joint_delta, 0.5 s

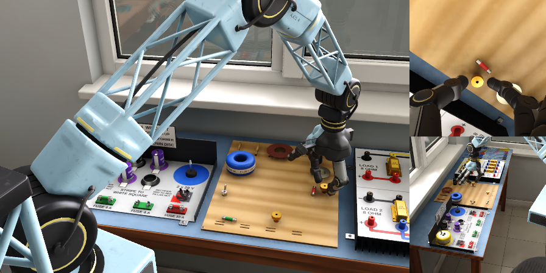R joints 25 52 8 88 -6 40 -68, 770 -240 36, 1 3 -100, 60 80 3, 34, tips 0 -30 175, 30 124 157, 0 28 178, -30 125 156. Torso joints 505. Base. Camera -294 -512 841, 73 44 -52, 49 -87 -4

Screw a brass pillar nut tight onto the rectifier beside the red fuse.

R500505500500499493500493t500504500i500500500m500495500r500501499 B500500500
